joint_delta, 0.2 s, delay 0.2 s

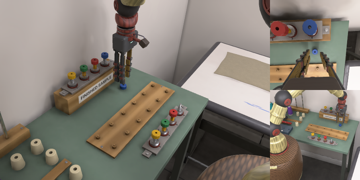R joints 29 35 28 72 0 46 -31, 619 -329 65, -1 0 -100, 3 -100 0, 40. Torso joints 253. Camera 147 349 623, 42 -68 -60, -82 -57 7

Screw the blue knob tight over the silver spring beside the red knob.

R500503503499501493500500
